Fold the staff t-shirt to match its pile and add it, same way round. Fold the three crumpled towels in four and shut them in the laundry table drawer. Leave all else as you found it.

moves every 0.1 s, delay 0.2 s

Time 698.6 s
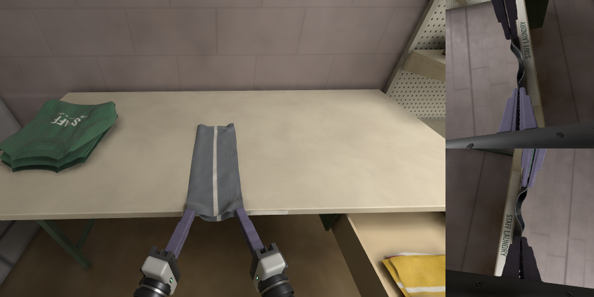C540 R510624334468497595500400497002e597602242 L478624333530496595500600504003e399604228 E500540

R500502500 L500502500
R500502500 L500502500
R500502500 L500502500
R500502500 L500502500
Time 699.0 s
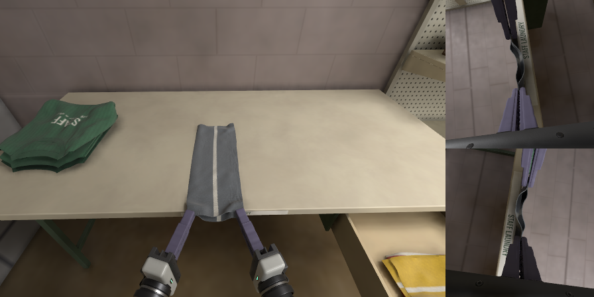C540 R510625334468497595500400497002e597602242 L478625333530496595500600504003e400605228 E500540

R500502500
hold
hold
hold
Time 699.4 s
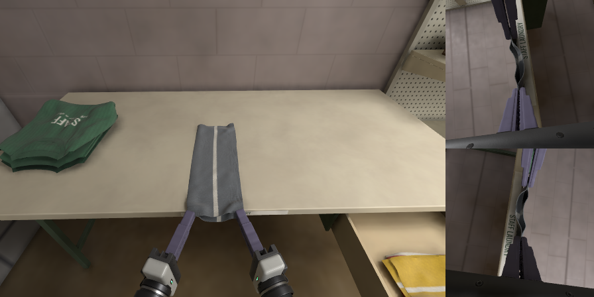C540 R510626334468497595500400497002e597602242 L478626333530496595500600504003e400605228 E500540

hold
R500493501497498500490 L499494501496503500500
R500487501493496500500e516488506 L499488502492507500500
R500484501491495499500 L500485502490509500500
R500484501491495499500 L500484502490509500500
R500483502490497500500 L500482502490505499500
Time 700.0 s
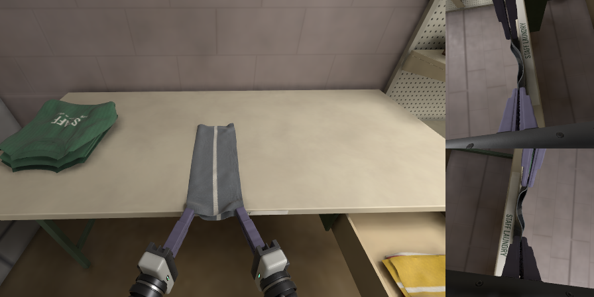C540 R511622334465503593500400504002e602598244 L478622334536504593500600496003e393601229 E500540

R500482502489499500500 L500482502490502499500
R500482502489500500500 L500482502489500499500
R500482502489500500500 L500483501488500500500
R499482502488500500500 L500483501488500500500
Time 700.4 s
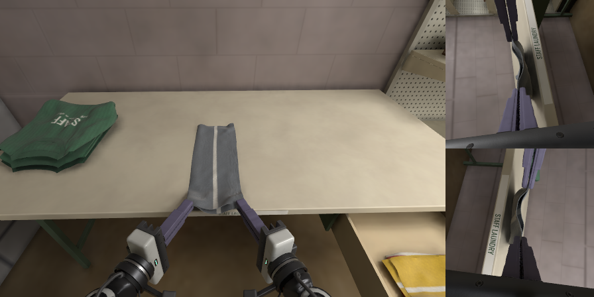C540 R511614335461518590499402519002e607593248 L478614335542517589500598481003e385593236 E500540

R500483501488500500500 L500483501488500499500
R500483501488500500500 L501483501488500499500
R500482501488500500500 L500482501488500500500
R500479498488500500500 L500480498488500500500
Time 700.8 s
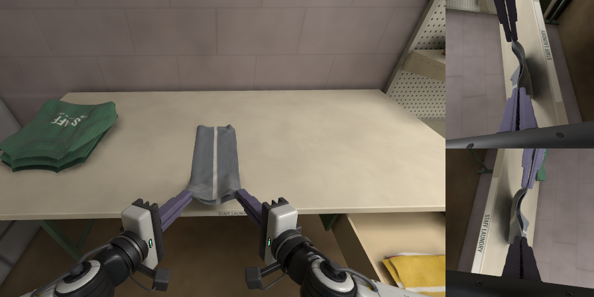C540 R511606336461533586499407536002e609586257 L478606335542533585501593464003e382585247 E500540

R500477495488500500500 L501477496488500499500
R500476494488500499500 L501475495488500499500
R499475494488500499500e497478525 L500475494489500500500
R499475494488500500500 L500476494489500500500
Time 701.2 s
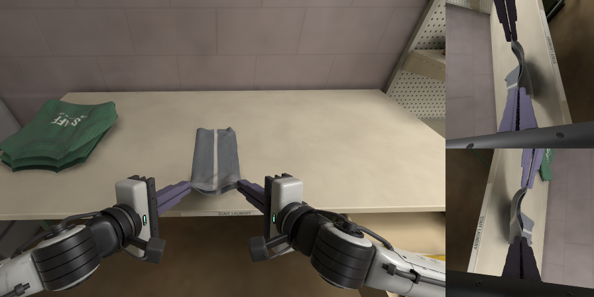C540 R511596335461548579499414552002e608579266 L478596334542547578501585448003e380577257 E500540

R499475494488500500500 L501475494488500500500
R500476494489500500500 L501475494488500499500
R500476494489500500500 L501475494489501499500
R500475491490500500500 L501476492490501500500
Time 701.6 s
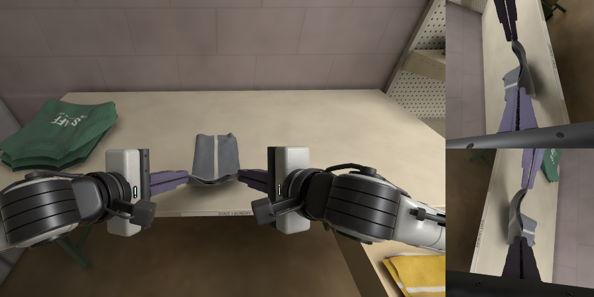C540 R510585332461561569499425566002e606569276 L478585332542560569501575434003e382569267 E500540

R500475489492500500500 L501476489492500500500e505481517
R500477489493500500500 L501476488493500499500
R500477489493500499500 L500476489493500500500
R500476489493500499500 L500476490493500500500
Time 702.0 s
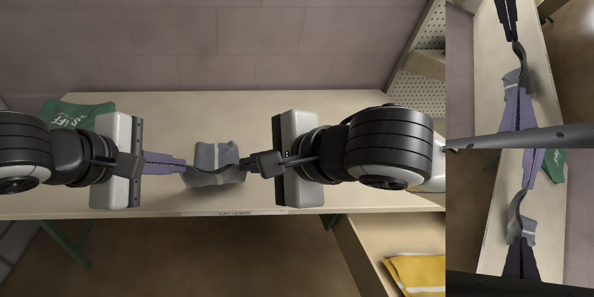C540 R510574328461570560499434575002e602561283 L478574328542568560501565424003e384561274 E500540

R500476489493500500500 L501476489493500500500
R500476489493500500500 L501476489493500500500
R500478489494500500500e495477508 L501478489493500500500
R500486493496500500500e499482504 L500486493
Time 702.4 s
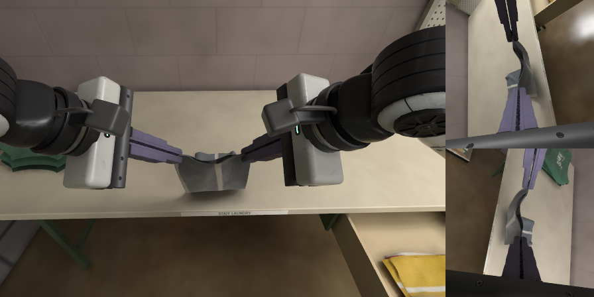C540 R511563323462576553498443582002e598553288 L478563323542574552501557418003e388553280 E500540

Re500493501
hold
hold
hold
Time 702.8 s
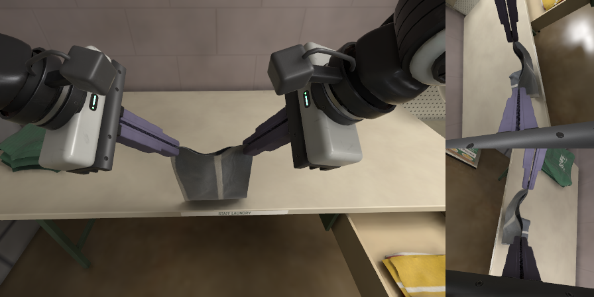C540 R510558320462579549498447585002e598548289 L478558320542577548501553415003e389550282 E500540

hold
hold
hold
hold
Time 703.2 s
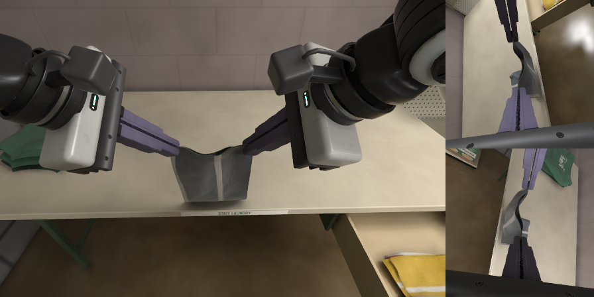C540 R510558320462579549498447585002e598548289 L478558320542577548501553415003e389550282 E500540

hold
hold
hold
hold
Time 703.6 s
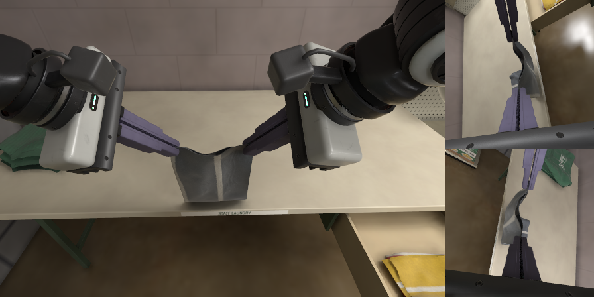C540 R510558320462579549498447585002e598548289 L478558320542576548501553415003e389550282 E500540

R501507504499500500500 L500506504499500500500
R501513509498500500500 L500513508498499501500
R501516511 L499516510
R501516510499500500500 L499516509499499501500
R501515509498500500500 L499515509499499501500
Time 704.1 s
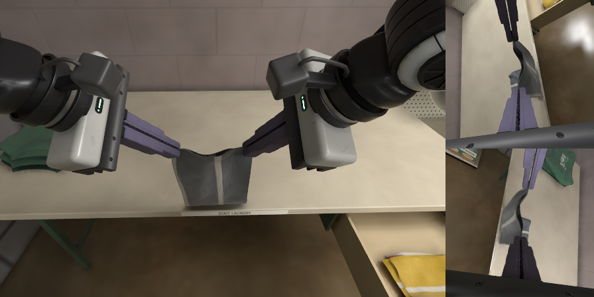C540 R511562323462579547498448585002e599551288 L478562323541578547501551414003e389553281 E500540

R501515510498500500500 L500515509498499501500
R501516513498500500500 L500516512497500500500
R500517515497500500500 L500517514497500500500
R499517515497500500500 L499517515497500500500
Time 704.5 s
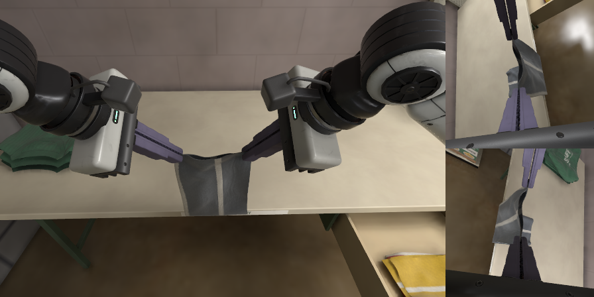C540 R511569328462581545498450587002e600555286 L478569327540579546502549413003e389556281 E500540

R499516515497500500500 L499517516498500500500
R500516516497500500500 L500517516498500500500
R500517516497500500500 L500517515497500500500
R500516517498500500500 L499516516497500500500
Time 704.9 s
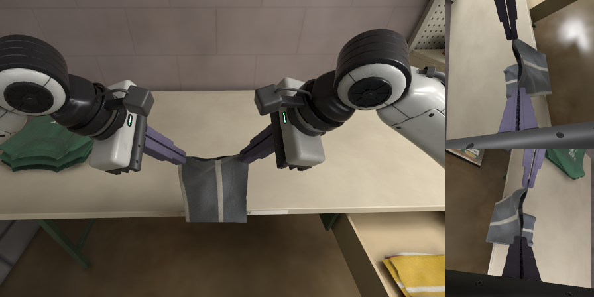C540 R511576334462583541498455589002e599558286 L478577334540581542502545411003e391559281 E500540

R500516517497500500500 L499515517497500499500
R499516517497500500500 L500516518497499499500
R499516517497500500500 L500516518497499500500
R500516518497501500500 L500516518497500500500
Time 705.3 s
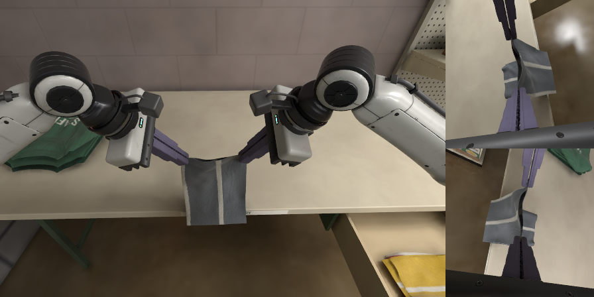C540 R511584342462585537498459591002e596560287 L478584341541583538502541409003e393562282 E500540

R500515518497501500500 L499515517497500500500
R499515517497500500500 L499516517497500500500
R499516517497500500500 L500516517497500500500
R499517516496500500500 L500517516496500500500
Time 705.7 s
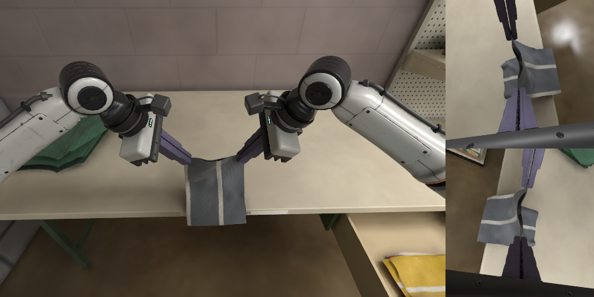C540 R511591350462586533498464593002e593562288 L478591349540585534502536407003e397563284 E500540

R500518516495500500500 L499518515495500500500
R500519515495500500500 L500518515495500500500
R500519514495500500500 L500518515495499500500
R500518514494500500500 L500519514494499500500
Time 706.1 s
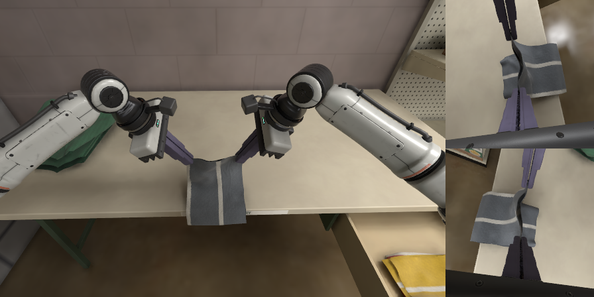C540 R511599357462589526498470596002e587563290 L478599356541587527502529404003e402564287 E500540

R499518515494500500500 L500519514494500500500
R499518515495501500500 L499518515495500500500
R500517514496501499500 L499517514496500500500
R500510508497500499500 L500511508497500500500
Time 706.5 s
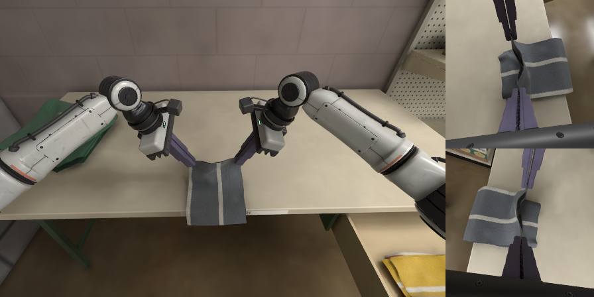C540 R510607363462591518498480598002e580563293 L478607362540589519502520402003e409564290 E500540

R500503503499500500500 L500503503
R500500500
hold
hold
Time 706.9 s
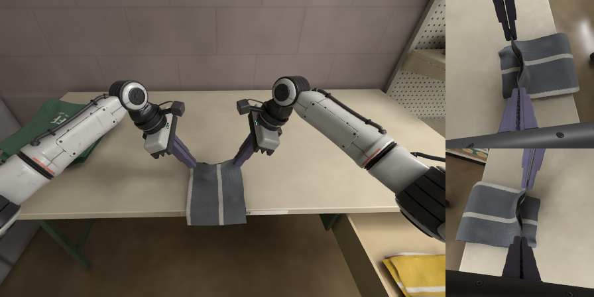C540 R510611366462591515498483598002e576562294 L477611366541590516502516401003e412564291 E500540

hold
R500503502499500500500 L500503502
R500506504498500500500 L500506504499500500500
R500507506498500500500 L500508506498500500500
